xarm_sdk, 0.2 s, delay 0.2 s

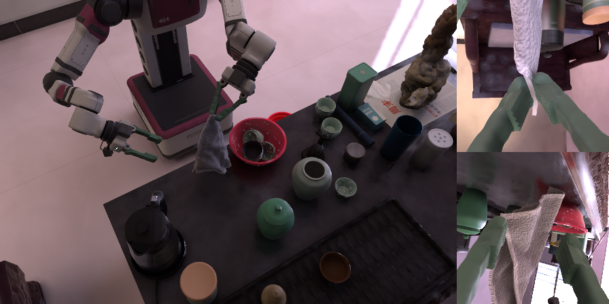R 493 -274 133, 48 69 -54, -81 58 2, 50. L 592 -110 299, 32 -83 -47, 88 44 -18, 2. Camera 1111 -378 1021, -47 28 -84, 50 86 0
right.set_servo_cartesian([492.8, -273.7, 133.5, 177.5, 57.5, -127.6])
right.set_gripper_position(428)
left.set_servo_cartesian([592.3, -109.6, 299.3, -158.4, 59.9, 135.7])
left.set_gripper_position(14)

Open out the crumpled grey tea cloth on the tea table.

right.set_servo_cartesian([496.4, -273.7, 132.8, 178.2, 58.5, -123.8])
left.set_servo_cartesian([595.2, -110.6, 300.2, -180.7, 61.8, 104.4])
left.set_gripper_position(0)
